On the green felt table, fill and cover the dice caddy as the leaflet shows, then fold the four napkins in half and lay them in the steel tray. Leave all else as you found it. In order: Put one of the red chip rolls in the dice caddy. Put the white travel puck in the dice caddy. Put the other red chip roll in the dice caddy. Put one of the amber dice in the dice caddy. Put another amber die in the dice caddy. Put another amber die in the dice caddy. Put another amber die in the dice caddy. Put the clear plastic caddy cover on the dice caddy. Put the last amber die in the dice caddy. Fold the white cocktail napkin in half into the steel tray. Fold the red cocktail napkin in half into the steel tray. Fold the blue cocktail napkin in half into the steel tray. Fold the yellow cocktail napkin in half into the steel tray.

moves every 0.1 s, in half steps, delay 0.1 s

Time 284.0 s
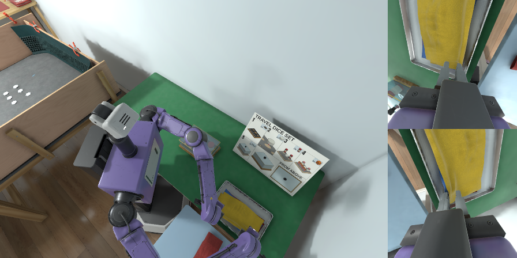C558 R556775268522594524562467571018e466717225 L521775299521594525439533428018e494700364

R494460494494500506500 L495460493494500506500e505486512
R496450495493500508505 L494452494492500507506
R495440497491500508500 L497442498491500508500
R495434497488500509505 L496434500490500510505
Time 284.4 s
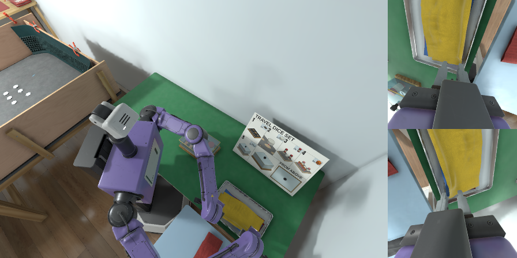C558 R555768267518596521563472573026e467714225 L520768298518596522438528427025e495697366

R490432501487502511500 L495432504489502512500e511470536
R484436507490506510507 L492436514490506510507e515472546
R473444519492514509500 L489446535491514508500
R462454531493522508508 L486456557493522508508
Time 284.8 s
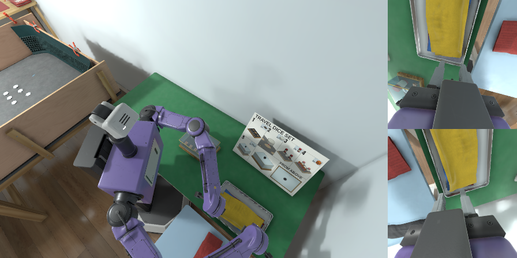C558 R553756268513598514566481573038e469707227 L519756299512598514434519427037e497691372

R448462542493528508500e495474497 L481464574493528508500
R442468550494530506508e493476496 L480468583496530507508
R440470553496532507500e490478494 L481470586496532507500
R439470555496532507507 L481470586497534505508
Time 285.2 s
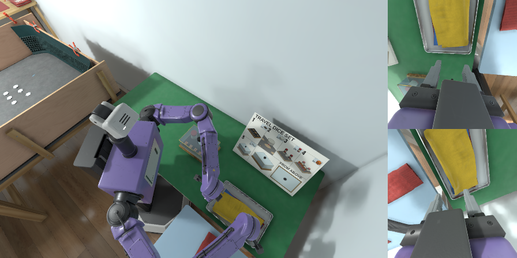C558 R544749275511599508578487561054e468702227 L516749312511599508422514439053e501686388

R437470554496534507500 L482472584496534507500e508500599
R435472557496534507508 L482472584498534508507e502504593
R434472559498534508500 L483472582500532509500e497508590
R433472561498532508508 L484472581499534506508e492506587
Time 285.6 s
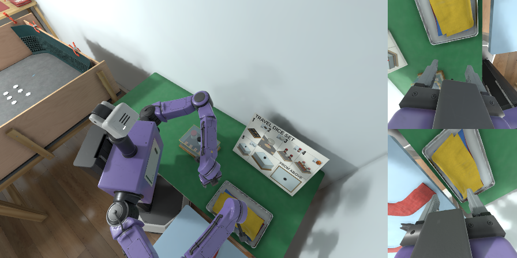C558 R533743285509600503590491543069e467696226 L512743327508600504411509456068e503686406

R433470561498532508500 L483472578499534506500e487508587
R433470561499532506507 L485472579501534507508e484508581
R434470564501534507500 L484472576500532509500
R434472564501534507507 L485472574500532509506
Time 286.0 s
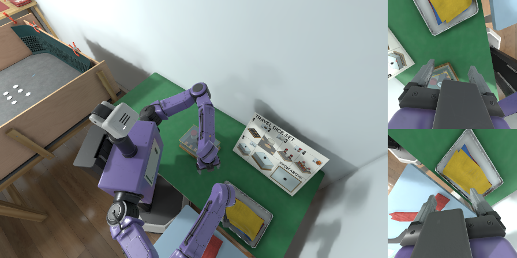C558 R521738296505600500597495524084e467689229 L509738341506600501403506476084e501687422

R437472563500532509500 L487474571500532509500
R440474560498528508503 L488476565501530507503
R452478548499522506500 L489480551501524505500e480506544
R464486535500516504500 L493484537502518504500e488510530
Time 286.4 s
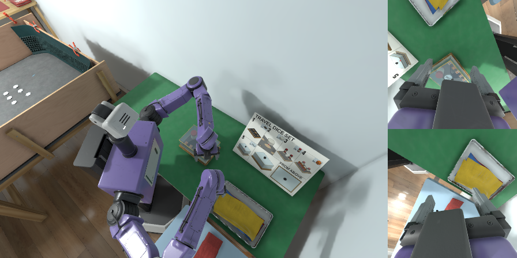C558 R510733307501600499600499504094e468680234 L507733354501600500400501495093e496688435

R480492519502510504500 L496492519501510503500e494506515
R493496508502504501500
hold
hold
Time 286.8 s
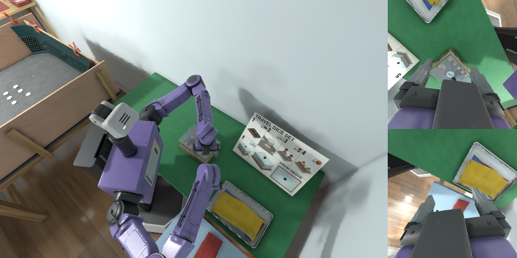C558 R506731311499600500600501498094e468677236 L506732357500600500400500501093e494689439

hold
hold
hold
hold
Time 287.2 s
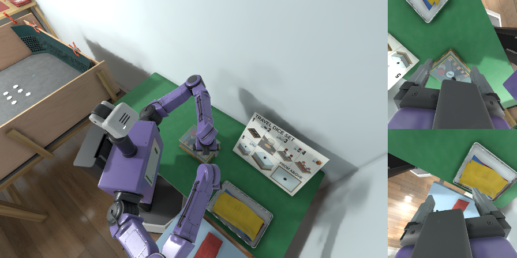C558 R506731311499600500600501499094e468677236 L506732357500600500400500501093e495689439

hold
hold
hold
hold
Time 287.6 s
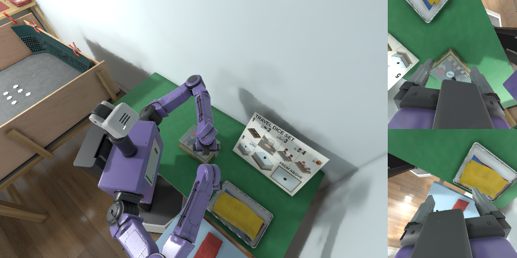C558 R506731311499600500600501499094e468677236 L506732357500600500400500501093e495689439

done
